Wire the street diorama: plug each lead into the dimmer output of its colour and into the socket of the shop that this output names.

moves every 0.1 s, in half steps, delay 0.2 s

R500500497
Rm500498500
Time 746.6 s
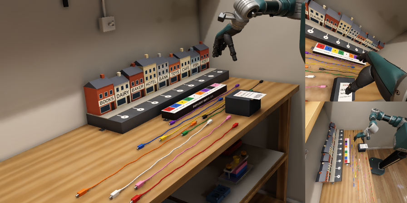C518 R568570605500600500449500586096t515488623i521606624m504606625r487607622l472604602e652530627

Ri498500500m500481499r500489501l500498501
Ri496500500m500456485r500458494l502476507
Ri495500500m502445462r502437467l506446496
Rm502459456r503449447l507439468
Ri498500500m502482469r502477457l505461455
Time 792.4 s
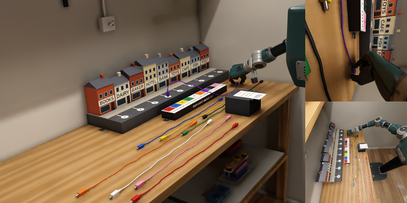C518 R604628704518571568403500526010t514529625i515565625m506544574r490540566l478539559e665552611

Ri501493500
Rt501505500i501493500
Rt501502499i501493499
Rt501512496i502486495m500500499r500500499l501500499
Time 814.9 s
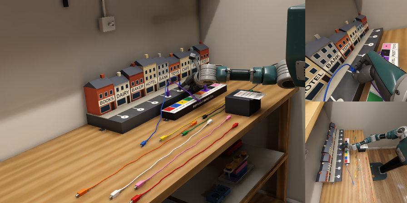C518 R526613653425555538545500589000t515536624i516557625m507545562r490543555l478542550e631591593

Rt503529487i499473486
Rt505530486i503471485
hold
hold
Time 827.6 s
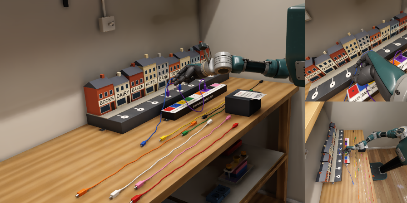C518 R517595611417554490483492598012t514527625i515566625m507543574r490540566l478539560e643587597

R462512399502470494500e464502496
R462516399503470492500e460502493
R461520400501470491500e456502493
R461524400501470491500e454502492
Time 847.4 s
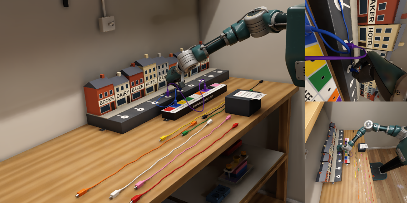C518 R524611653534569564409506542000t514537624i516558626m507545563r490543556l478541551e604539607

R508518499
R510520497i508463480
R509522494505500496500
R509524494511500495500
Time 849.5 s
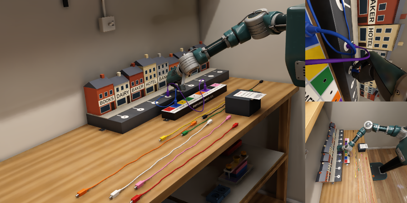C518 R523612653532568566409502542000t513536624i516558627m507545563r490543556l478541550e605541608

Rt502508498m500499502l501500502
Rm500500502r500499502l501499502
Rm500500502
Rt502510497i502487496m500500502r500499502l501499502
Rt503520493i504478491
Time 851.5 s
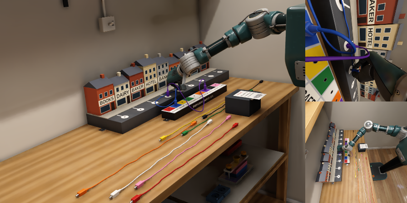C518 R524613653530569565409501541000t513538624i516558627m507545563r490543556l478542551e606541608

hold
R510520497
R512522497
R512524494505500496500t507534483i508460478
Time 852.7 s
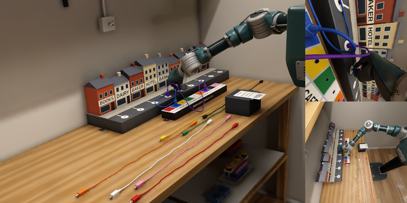C518 R524614653529571564409500541000t509542623i515562628m507545563r490543556l478542551e607541608

hold
R504508498498502496500t509523489i507463483m500500499l500500499
R497500498t508517493i505470488
R497500498t507513496i504474491
Rt506510497i503478493
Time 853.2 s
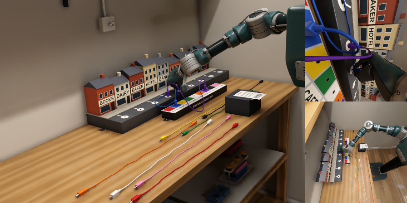C518 R524613653530569565409501541000t509542623i515561627m507545563r490543556l478542551e606541608

Rt505509498i499481494
R503508492t503508498i496484495
R504504495501500498500t505508498i501484495m500500501l501500501
Rt505508498i503485496
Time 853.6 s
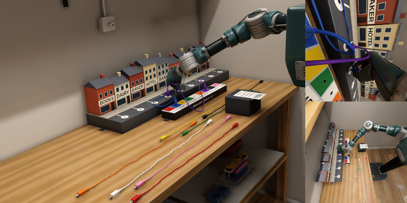C518 R523613653531569565409501542000t511539624i517560628m507545562r490543556l478542550e605540608

Ri502486496m500499502r500499501
Rt504508498m500499502r500499502l500499502
R502504497m500499502
Rt504508498i502487496m500500502r500499502
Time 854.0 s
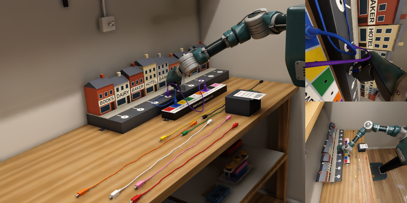C518 R523613653531569566409501542000t511537625i516559627m507545563r490543556l478542551e605540608

Rl501500501
Rt504505499i502491498m500500503r500500502l501500502
Rt504499499i501498498m500499505r500500502l500500503
Rt503496499i500502498m499500506r500497504l500498505
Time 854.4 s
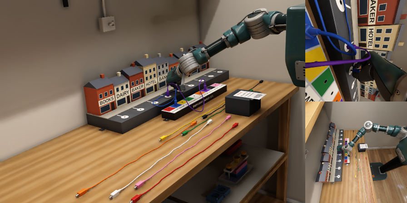C518 R523613653531569565409502542000t512537625i515559627m507544566r490542559l478541553e605540608

Rt503496500m499500506r500497504
Rt502496500i500502498m500500503
Rt500502500i500499499m500500502r500501503l501500502
Rt500505500i500501500
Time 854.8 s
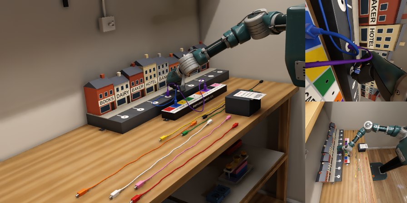C518 R523614653532569565409502542004t515533624i516560625m506544573r490539564l478539558e605541607

Ri499503501
Rt500505500
Rt500504500
Rt500504500
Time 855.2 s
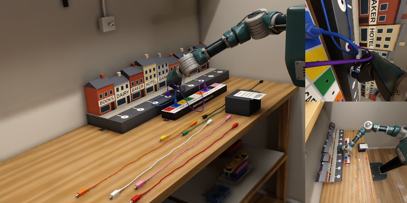C518 R523614653532569565409502542001t515537624i515562625m506544574r490540566l479539560e605541608

Rt500504500
Rt500503499i501494499m500499499l500500499
Rt499502500i500497500m500499500l500500499
Ri501495500l499500500
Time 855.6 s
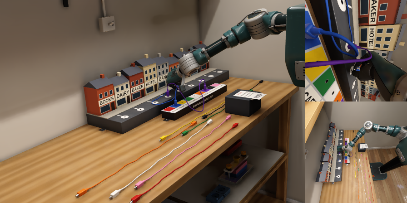C518 R523614653531569565409502542000t516542624i515563626m506544575r490540566l479539560e605541608

Ri500496500l500500501
Ri500495500
Ri500495500l501500500
Ri501495500
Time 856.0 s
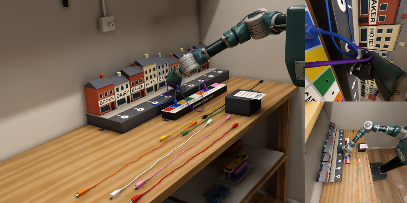C518 R523614653531569565409502542000t515543625i516557625m506543574r490540566l478539560e605541607

Rt501502499i501497499
Rt501507498i501493498m500500499r500500499l500500499
Rt501506498i501495498m500500497r500500497l500500498
Rl500500497
Rm500500497r500500497
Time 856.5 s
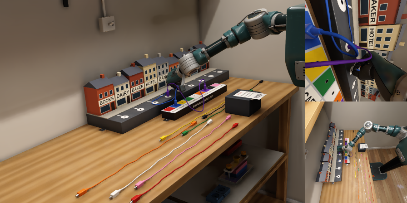C518 R523614653531569565409502542000t515542625i517554626m506543574r490540566l479539560e605541608

Rm500500497l500501498
Rr499501498l500501498
Ri500496499m500501498
hold
Rt500504499
Rt500499499i500500499m500500501r500500501l500500501
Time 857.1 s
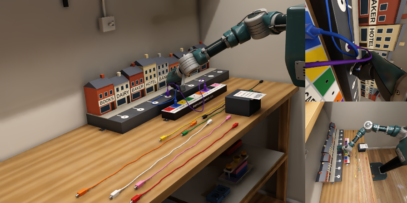C518 R523614653531569565409502542000t515543624i516554626m506544569r490541561l478540555e605541607

Rt500489500i499508500m500499504r500500502l500500502
Rt500484500i499514500m500500505r500498503
Rt500485500m500499504r500499503l500500502
Rm500500502r500500502
Rt500497500r500500502
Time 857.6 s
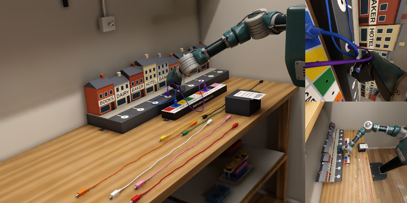C518 R523614653531569565409502542003t515534624i516561626m506543572r490540563l478540557e605541607

Rr500500501l501500501
R499496494r500500501
R495482484
R489464475499500502500t500501500i499499500l500499501
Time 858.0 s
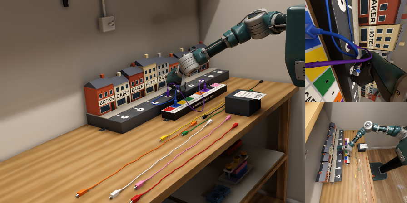C518 R523614653531569565409502542015t515526624i515568626m506543574r490540566l478540558e605541607

R495440486492498504500
R504424508484496508500
R514418535477496511500t500501500e550458524
R521428550476496512500e549464518
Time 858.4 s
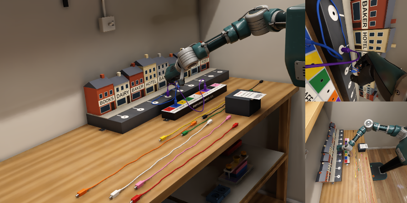C518 R522605650529572563409502541014t515526624i515567626m506543574r490540566l478539559e606537608

R519448549483496510500
R514466535491498506500
R505482516496500502500
hold
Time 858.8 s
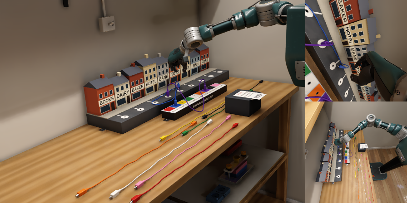C518 R525593659522582553408500538013t515527624i515567626m506543574r490540566l478539560e616530612

hold
hold
hold
hold
hold
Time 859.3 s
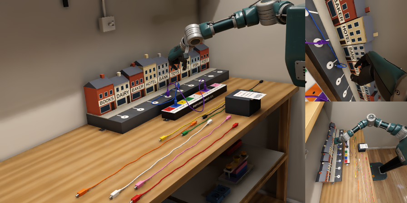C518 R525591661522583552408500538013t515527624i515567626m506543574r490540566l478539560e617529613

R500482497493498503500
R498468496485498507500
R494454491479498512500
R489454485472498514500
R484458481468498517500
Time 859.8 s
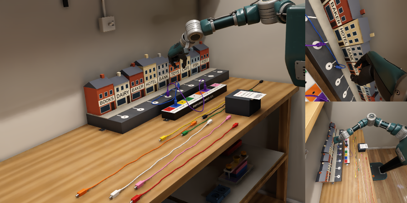C518 R525588660519587546407500537013t515527624i515567626m506543574r490540566l478539560e618528613

R482468480468498517500
R484478481471498516500
R488486486474498516500
R493492490479500512500
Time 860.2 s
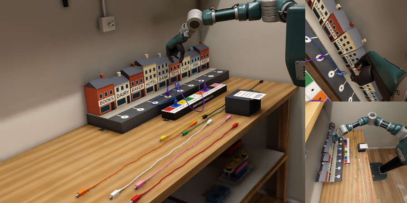C518 R521581656507596526407497536013t515527624i515567626m506543574r490540566l478539560e621527614

R496494495484500508500
hold
hold
hold
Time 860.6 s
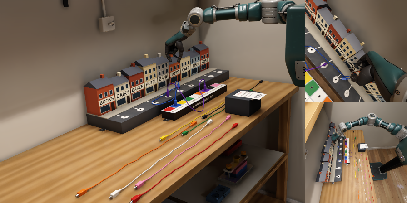C518 R519579655499599513407495536013t515527624i515567626m506543574r490540566l478539560e621529614

B500499500
B500493500
B500482500
B500470500
B500461500
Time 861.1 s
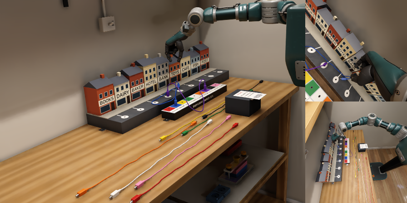C518 R520579655500599513407495536013t515527624i515567626m506543574r490540566l478539560e622529614

B500457500
B500458500
B499465500
B499475500
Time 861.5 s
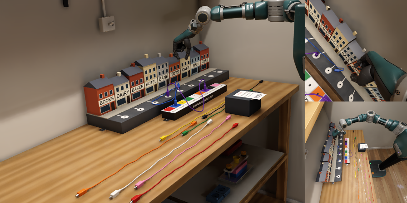C518 R531580669499599512407495536013t515527624i515567626m506543574r490540566l478539560e631530626

B500487500
hold
hold
hold
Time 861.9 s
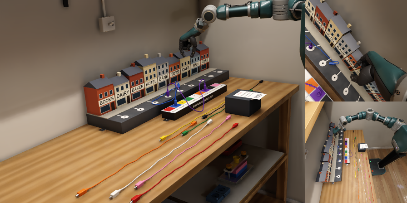C518 R537579676499599512407495536013t515527624i515567626m506543574r490540566l478539560e638529635

hold
hold
hold
hold
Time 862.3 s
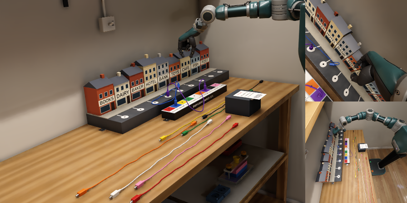C518 R536579675499599513407495536013t515527624i515567626m506543574r490540566l478539560e638529634

hold
hold
R501502496493500503500
R501508496487500508500
R496522495479500512500
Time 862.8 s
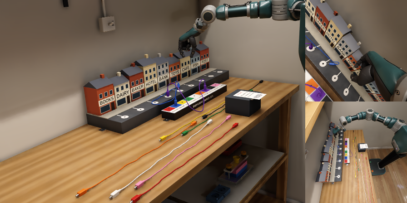C518 R536579675499599513407495536013t515527624i515567626m506543574r490540566l478539560e638529634

R491538491474498516500
R486558485468498517500
R484570481468498517500
R482572480471498516500
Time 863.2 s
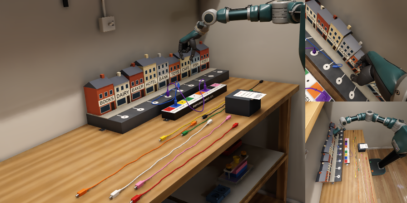C518 R535584674492600499407493536013t515527624i515567626m506543574r490540566l478539560e638535634

R486566482474498516500
R492550487479500512500
R496534492484500508500
R497514493
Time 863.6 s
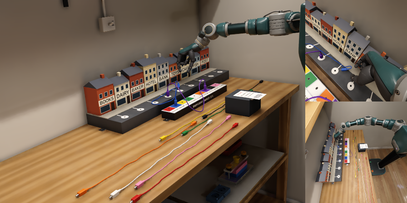C518 R531599670481595477408490537013t515527624i515567626m506543574r490540566l478539560e634547632

hold
hold
R502498497500500500500
hold
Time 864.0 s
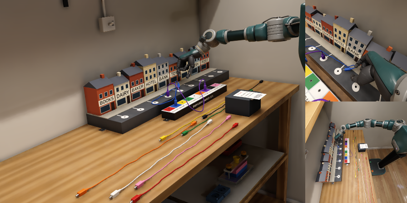C518 R530604669477593470408489537013t515527624i515567626m506543574r490540566l478539560e632552631

hold
hold
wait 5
R488508489t500498500i500502500
R476518485503502500500
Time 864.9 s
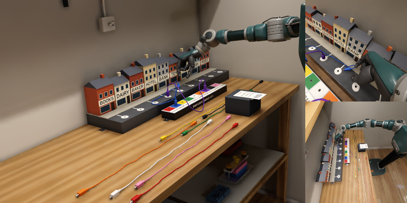C518 R530604669477593470408489537013t515527624i515567626m506543574r490540566l478539560e632552631

R470526480
R472526484503502500500
R479524485
R487522488
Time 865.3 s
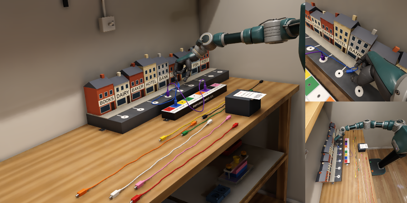C518 R525608667477593471408489538016t515526624i515569626m506543574r490540566l478539560e628553629

R495520489
R497520490
hold
R499502494t500503500i500496500
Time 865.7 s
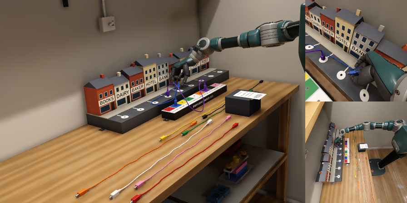C518 R523613665477593472408489538016t515525624i515569626m506543574r490540566l478539560e624556626

R504498495t500505500i500494500
R505498494t500505500i500494500
R506498495t500505500i501493500e503492502
Rt500504500i501493500e502494501
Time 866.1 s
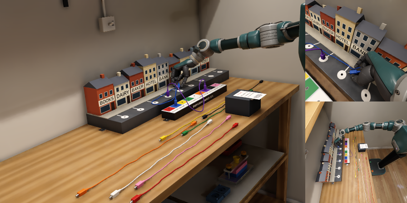C518 R523614665477593472408489538011t515529624i515565626m506543574r490540566l478539560e623557625

R505496496t500504500i501493500
R505498494t500499500i501492499
Rt500499500i501491499
Ri501491498
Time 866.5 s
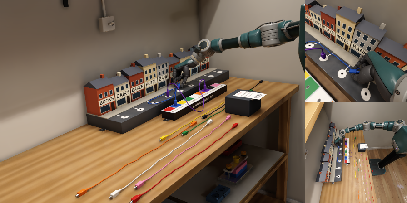C518 R523614665477593472408489538005t515532625i516559627m506543574r490540566l478539560e625556627

Rt500502499i501492498
Rt500505499i501495499
Rt501512497i502490497m500500499r500501499l501500499
Rt501521494i503481493m500500497r500500497l501500497
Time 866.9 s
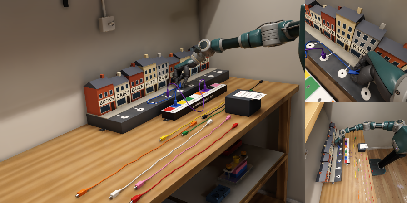C518 R523614665477593472408489538006t515527625i516554626m506543574r490540566l478539560e625556627

Rt502529490i505473487
Rt502529489i503473486m500500497r500500497l501500497
Rm500500497r500500497l501500498
Rm500500497r500500497l501500498
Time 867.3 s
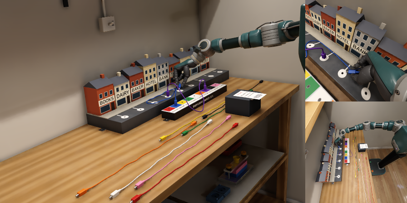C518 R523614665477593472408489538002t515530625i519552626m506543571r490540563l479539557e625556627

Ri505473487m500500497r500500497l500500498
Rt501524492i504477490m500500497r500500497l500500498
Rt500520494i504480492
R505498494t499515495i502488495m500500501r500500501l500500501
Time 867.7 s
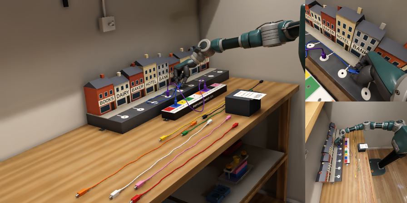C518 R523614665477593472408489538002t517531625i516553626m506544568r490540560l479539554e625556627

R507500493t499507498i500502499m500500505r500501504
R506500492t499501500i499510500m500500506r500500504l500500505
R501498491t499500500i499509499m500500506r500499503
R501500488t499499500i499508499m500500502r500500502l500500504
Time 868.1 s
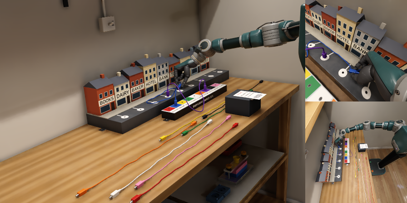C518 R524614664477593472408489538002t516532624i516555626m506543570r490540561l479539555e626556627

R504502488i499504500m500500502r500500502
Ri500501500
Rr500501502
Ri500501500
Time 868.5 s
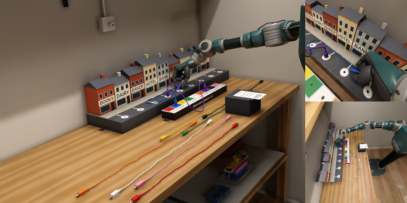C518 R524614663477593472408489538006t515533624i515564625m506543574r490539565l478539559e628556628

Rt500503501i500496501
hold
Rt500504500i500495500
Rt500505500i501492500
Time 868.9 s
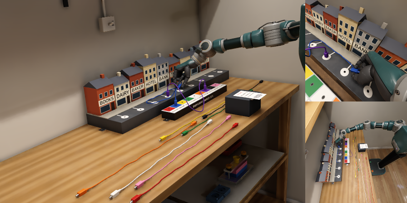C518 R524614663477593472408489538004t515534624i515562626m506543574r490540566l478539560e628556628

Rt500506498i501492498
Rt501517494i503481493m500500497r500500497l500500498
Rt503528489i506472487l501500497
Rt503530488i506471487m500500497r500500497
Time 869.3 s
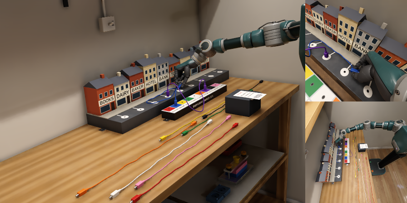C518 R524614663477593472408489538001t515535625i516558627m506543574r490540566l478539559e628556628

Rm500500497r500500497l501501497
Rm500500497
Rm500500497r500500497l500500498
Rm500500497r499500497l500500498
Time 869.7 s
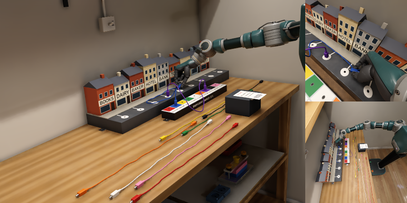C518 R524614663477593472408489538000t515537625i516557626m506544570r491540562l479540556e628556628

hold
Rm500500497r500501497l500501498
hold
Rm500500497r500501498l500501498
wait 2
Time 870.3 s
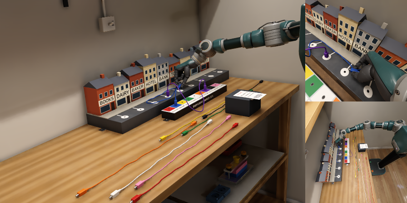C518 R524614663477593472408489538000t515537625i516557626m507544565r490541557l479541552e628556628

R501486496507498500500m500501499r500502499
R500470493514496498500
R500464490524494498500t503525490i505474489m500501499
R501470486532492496500t502518494i503481493l500501499
R503476482536488494500t502515495i503484494
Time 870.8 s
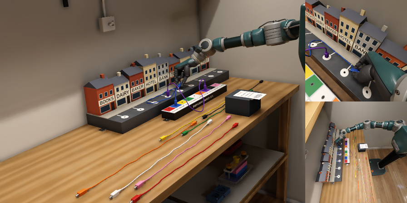C518 R524612663478595476408488537000t514537625i516558626m507545563r490543556l478541551e630554629

R501478478536488494500
R502482477538488495500r499500500
R502486474538488495500e505464506
R503488475538488495500
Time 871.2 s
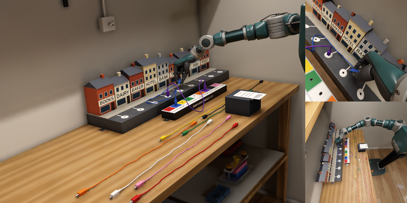C518 R524607661483598498405484526000t514536625i516558627m507545563r490543556l478542550e633547632

R502488474538488495500t503517495i502483494
R502494474538488495500t503516495i502485495
R502494474539488494500
R503498475539488494500t503515495
